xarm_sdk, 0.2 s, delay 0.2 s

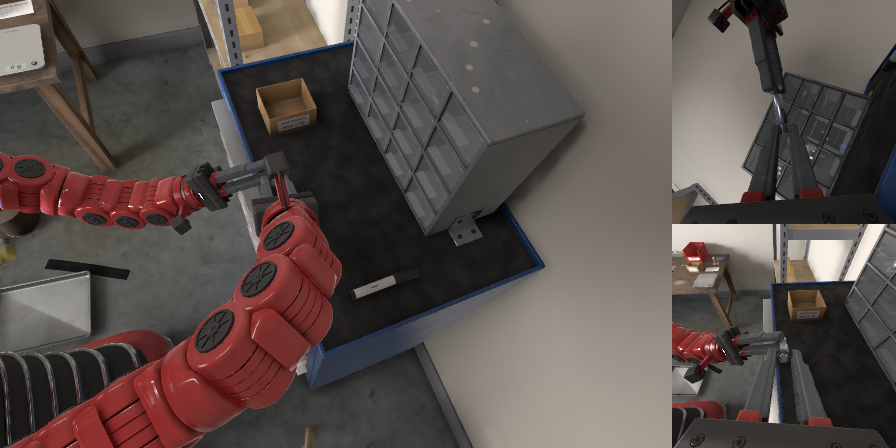R 700 70 159, 10 80 -60, 99 -16 -5, 19. L 696 125 113, 83 -29 47, 30 -49 -82, 12. Camera 628 -257 699, 23 38 -90, 93 -37 8
right.set_servo_cartesian([699.6, 69.7, 158.8, -175.5, -53.2, 77.4])
right.set_gripper_position(198)
left.set_servo_cartesian([695.7, 125.1, 113.2, -59.9, -19.0, -119.7])
left.set_gripper_position(125)

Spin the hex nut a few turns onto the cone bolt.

right.set_servo_cartesian([699.1, 69.4, 158.2, -133.0, -28.8, 16.7])
right.set_gripper_position(358)
left.set_servo_cartesian([695.7, 124.5, 113.3, -60.0, -19.1, -119.5])
left.set_gripper_position(0)
